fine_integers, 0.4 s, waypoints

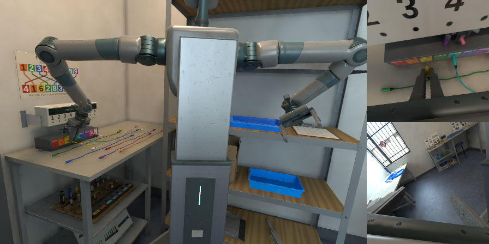R -118 -427 1048, -89 31 -33, 45 66 -60, 128. L 325 733 848, 18 44 -88, 92 -39 0, 10. Base. Camera -889 128 1235, 98 -7 -20, -6 -100 4
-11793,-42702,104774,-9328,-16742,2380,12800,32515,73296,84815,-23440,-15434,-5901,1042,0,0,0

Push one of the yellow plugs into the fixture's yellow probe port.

-11780,-42691,104778,-9322,-16740,2374,12800,32952,74402,84841,-23438,-15436,-5900,7,0,-3,-1
